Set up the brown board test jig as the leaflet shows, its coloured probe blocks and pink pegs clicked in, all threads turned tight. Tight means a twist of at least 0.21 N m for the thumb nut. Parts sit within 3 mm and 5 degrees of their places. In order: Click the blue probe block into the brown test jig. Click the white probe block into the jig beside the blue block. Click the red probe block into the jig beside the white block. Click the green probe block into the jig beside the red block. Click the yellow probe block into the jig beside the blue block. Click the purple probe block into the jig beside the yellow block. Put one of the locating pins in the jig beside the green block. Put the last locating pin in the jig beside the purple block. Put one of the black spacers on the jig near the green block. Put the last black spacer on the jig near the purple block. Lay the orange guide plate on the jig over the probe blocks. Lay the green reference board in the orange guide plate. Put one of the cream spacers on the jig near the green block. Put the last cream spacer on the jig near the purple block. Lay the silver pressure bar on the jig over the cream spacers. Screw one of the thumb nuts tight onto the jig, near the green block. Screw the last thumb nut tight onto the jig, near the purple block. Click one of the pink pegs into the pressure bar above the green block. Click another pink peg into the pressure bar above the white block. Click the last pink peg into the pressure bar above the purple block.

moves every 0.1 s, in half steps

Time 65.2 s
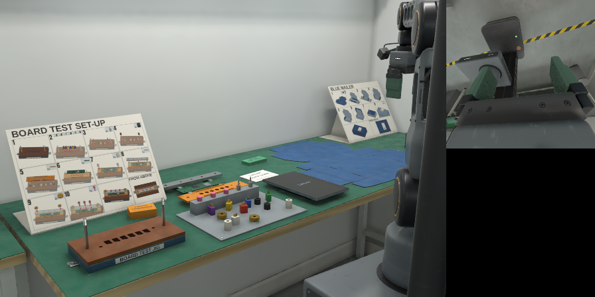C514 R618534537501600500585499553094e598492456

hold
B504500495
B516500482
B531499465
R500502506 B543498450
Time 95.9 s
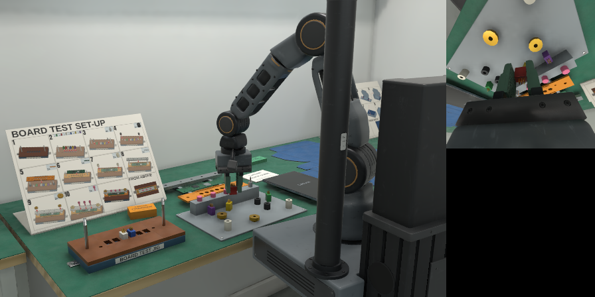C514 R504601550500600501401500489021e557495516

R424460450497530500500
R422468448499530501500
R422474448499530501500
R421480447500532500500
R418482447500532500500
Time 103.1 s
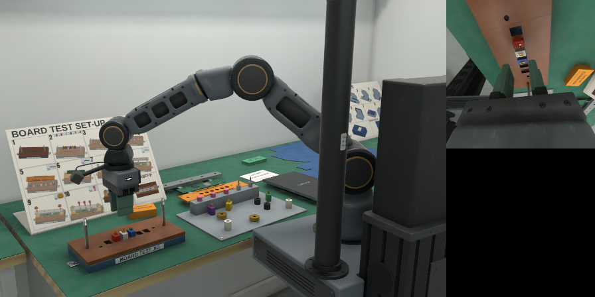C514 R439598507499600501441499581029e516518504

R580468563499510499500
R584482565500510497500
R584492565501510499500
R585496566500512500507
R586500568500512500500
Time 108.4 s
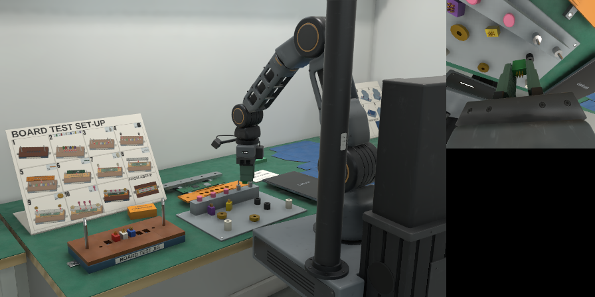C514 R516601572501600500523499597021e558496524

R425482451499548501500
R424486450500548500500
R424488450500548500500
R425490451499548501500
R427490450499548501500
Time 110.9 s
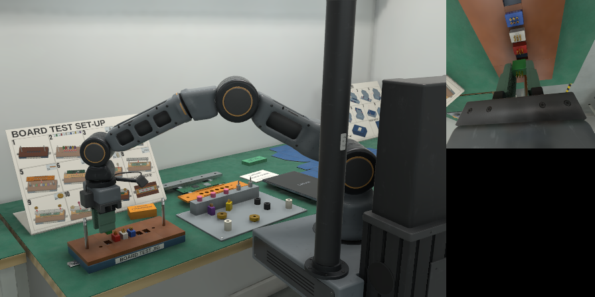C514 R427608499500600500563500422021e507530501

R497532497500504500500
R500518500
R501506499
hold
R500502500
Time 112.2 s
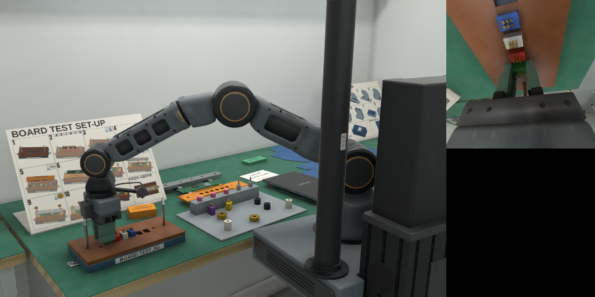C514 R427614498500600500562500421021e506532501

R500508500
R500508500
R500508500
R501508501
R501510501
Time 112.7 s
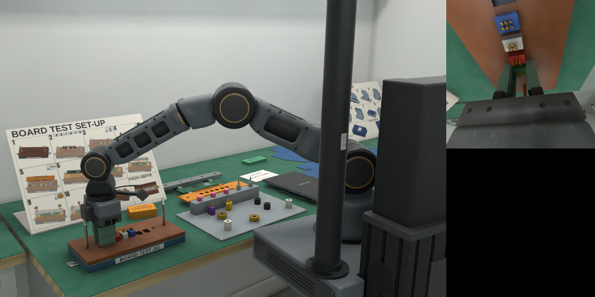C514 R427615498499600500562501421021e505533501

R501514501
R501518501500500500500
R501520501
R501522501
R500524500
R497502500
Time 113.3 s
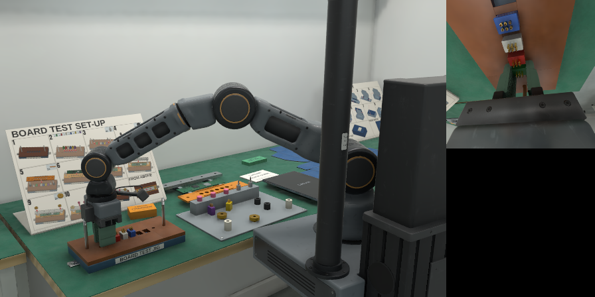C514 R427616498499600500562501421021e505533501

R499502501
hold
hold
hold
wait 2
R501500501
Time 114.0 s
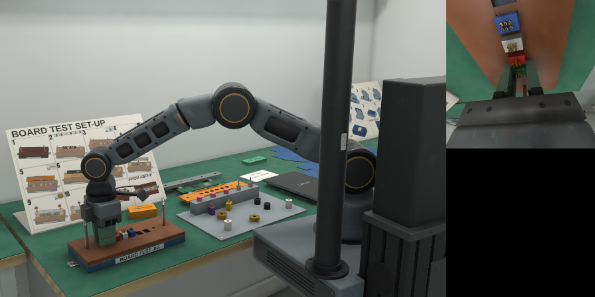C514 R427616498499600500562501421021e505533501

R501498501
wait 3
R501490501
R501482501
R501474501
R501468501
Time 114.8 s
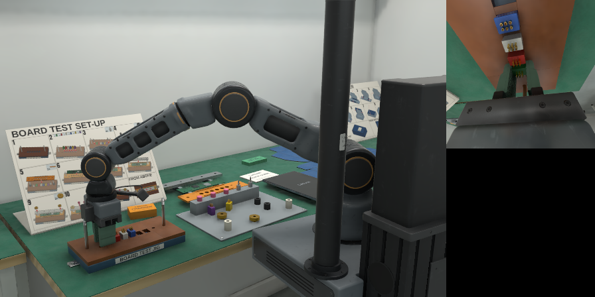C514 R427614498499600500562501421021e506532501

R501478501
hold
hold
hold
hold
hold
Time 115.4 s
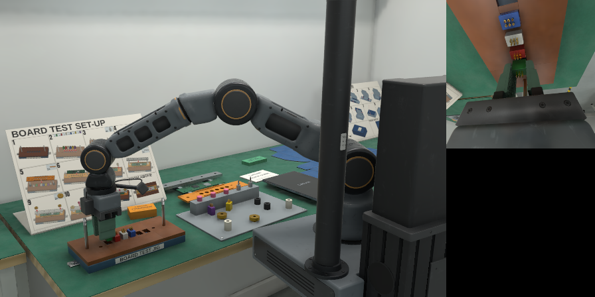C514 R427611498499600500562501421021e506531501

R499502499
R499506499
R500510497
R501510499
R500510500
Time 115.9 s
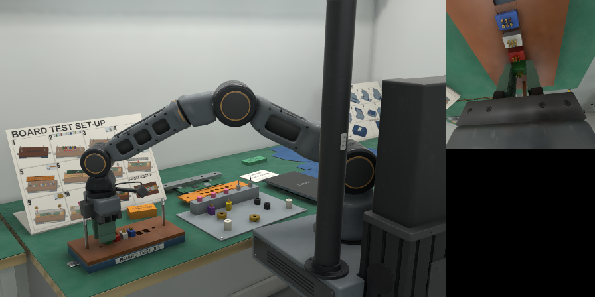C514 R427613498499600500562501421021e506532501

R499510501
R500512500
R500512500
R500510500
R500510500
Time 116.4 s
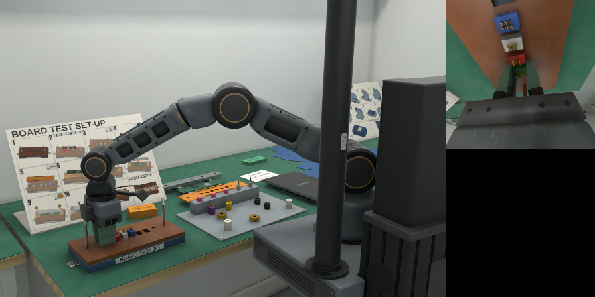C514 R427615498499600500562501421021e505533501

R500514500
R500518500
R500522500
R500524500
R497500500
R499500499
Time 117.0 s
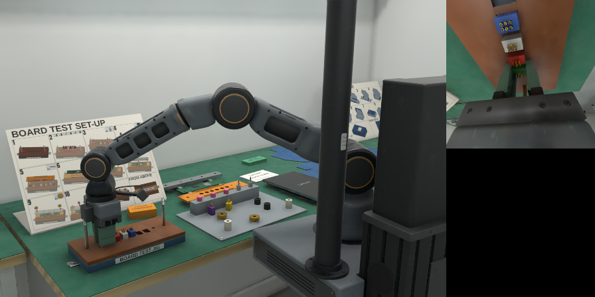C514 R427616498500600500562501421021e505533501

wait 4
R499498499
R499496499
hold
hold
hold
R500500500
hold
hold
hold
R500498500500500500510
R499496499500500500508
hold
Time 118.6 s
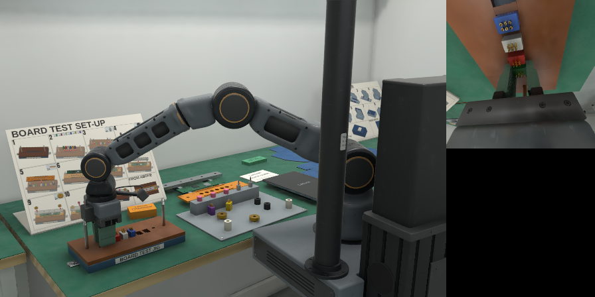C514 R427616498499600500562501421023e505533501

R499494499499500501500
hold
hold
hold
hold
R500482500
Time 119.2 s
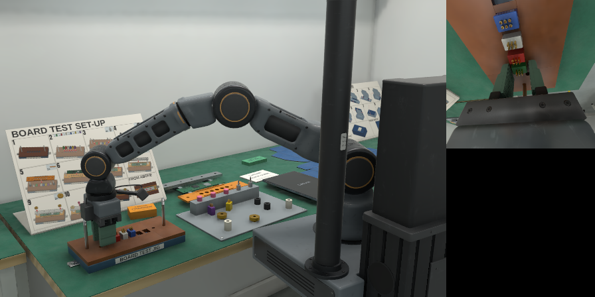C514 R427615498499600500562500421029e506533501

R503460500
R512436508500504500500
R522422518500508500500
R542428535500516500500
R561444551500522500500
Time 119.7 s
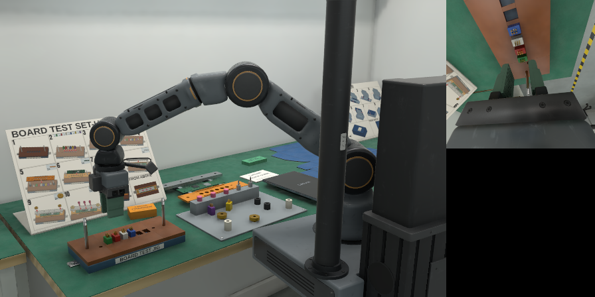C514 R434597503498600500555501416029e513521503

R573466561500526500500
R577480566499530499507
R580492566500530497500
R578498564501528499500
R578502564500528500500
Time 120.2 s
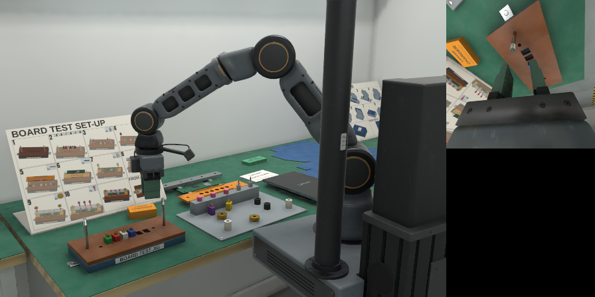C514 R455594521498600500530500405036e529507509

R580504566499530499500
R580508566500530497500
R578510564501530499500
R577512566501528499500
R580514566501528499500
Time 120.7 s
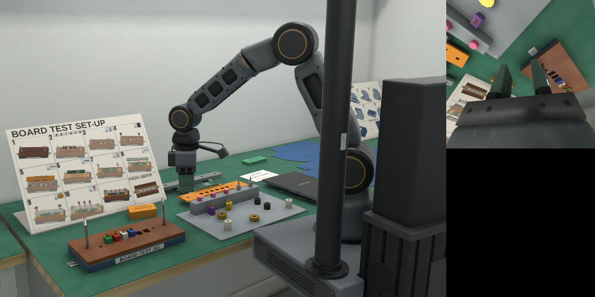C514 R477596539499600500503500400036e542500514

R580516566501530499500
R578518564500530500500
R575524564499528499500
R575528564500528497500
R571534560501526499500
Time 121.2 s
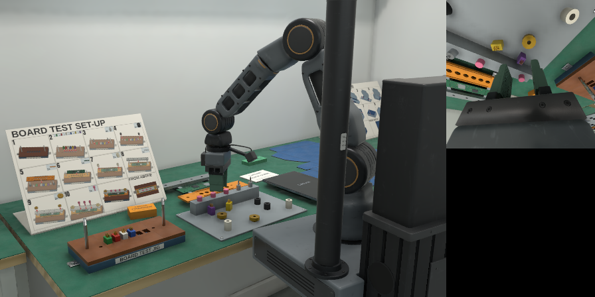C514 R498603556499600500475500403036e550497519

R563540554501522499500
R544544538501516499500
R526540523501510499500
R511528509
R503514503
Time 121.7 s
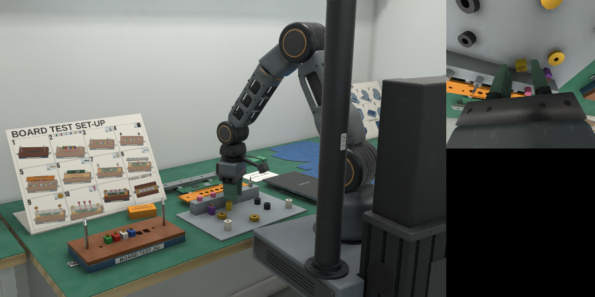C514 R506612564500600500465500406036e549500526

R500506500
hold
hold
R497512500
R499524501
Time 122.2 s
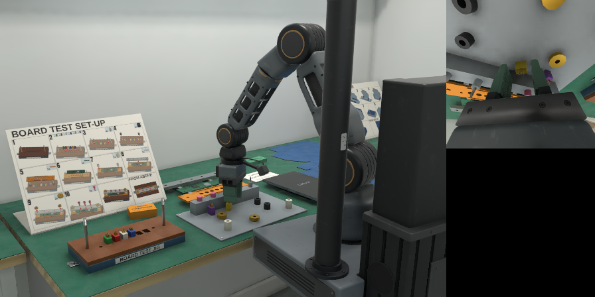C514 R506614563500600500465500406036e548500527

R499528501
R500524500
R500516500
R500510500
hold
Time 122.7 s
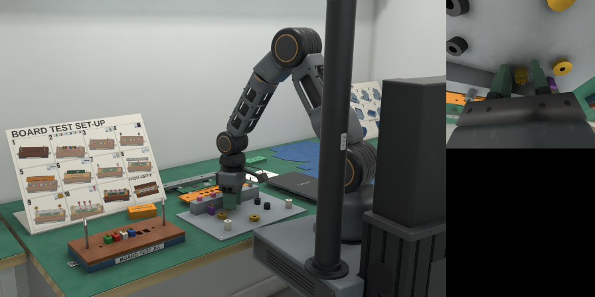C514 R506619564500600500465500406036e545502529

hold
R500500500500502500474
hold
hold
hold
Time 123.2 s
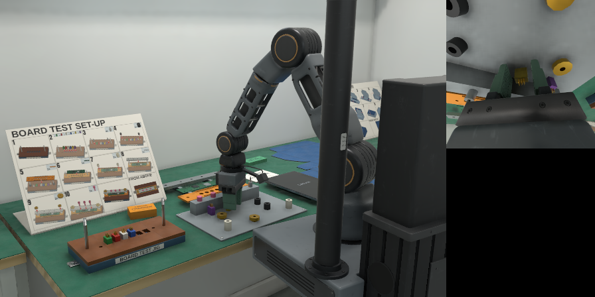C514 R506619564500600500464500407032e545503530

hold
hold
hold
hold
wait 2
R500488500
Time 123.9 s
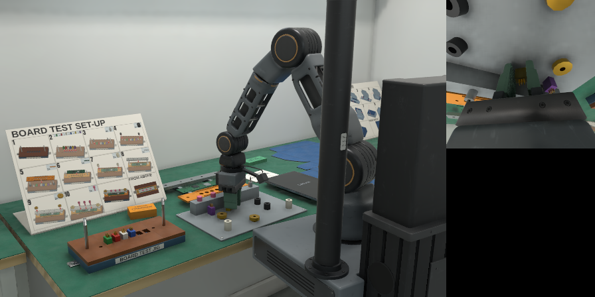C514 R506619564500600500464500407021e545503530

R499474499
R493448495500496500500
R484430488500490500500
R466426471500482500500
R450434456500474500500
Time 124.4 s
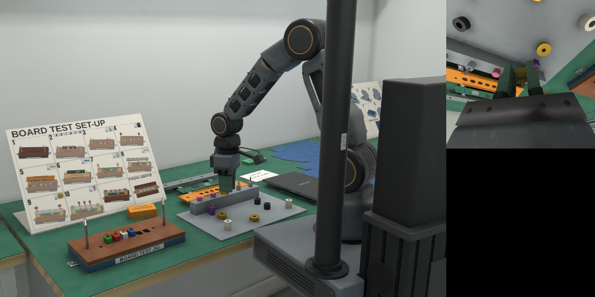C514 R501603559500600501474501404021e551498522

R437446446500470500500
R433458442497468500500
R433468442497466500500
R429472440499464501500
R427476439500464500500
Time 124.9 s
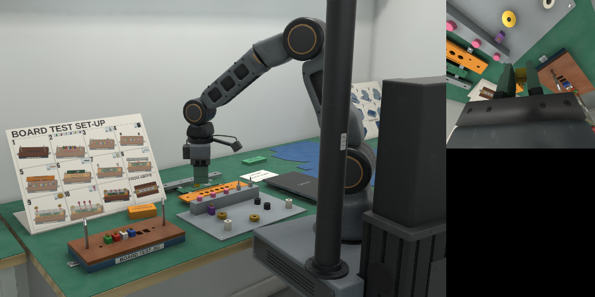C514 R482592543500600501506501400021e548497515

R427480439500464500500
R426486437499462501500
R427492439499462501500
R427500439500464500500
R427508439500464500500
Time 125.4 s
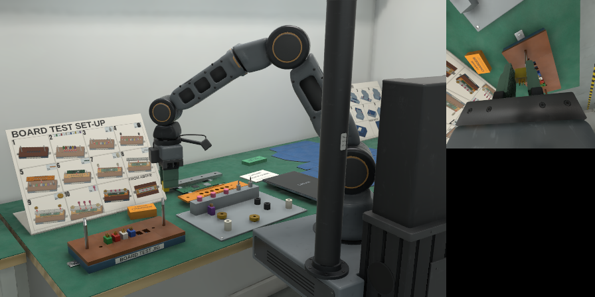C514 R462590526500600501540501408021e537502511

R429522440499464501500
R434540446499468501500
R449562460499474501500
R464576471500482503500
R480570483500490503500
